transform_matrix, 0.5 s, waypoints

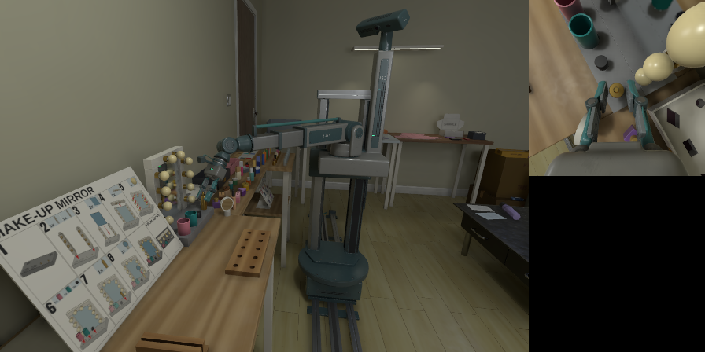R 624 -586 87, 55 -27 -79, -44 -90 0, 29. Base. Camera 1605 -189 492, -94 -15 -29, -16 99 1
matrix: 0.708 -0.440 0.552 0.624 -0.345 -0.898 -0.274 -0.586 0.616 0.003 -0.787 0.087; gripper: 0.029
base: 0.000 0.000 0.000

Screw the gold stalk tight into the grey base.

matrix: 0.732 -0.364 0.577 0.624 -0.282 -0.932 -0.229 -0.586 0.620 0.005 -0.784 0.087; gripper: 0.000
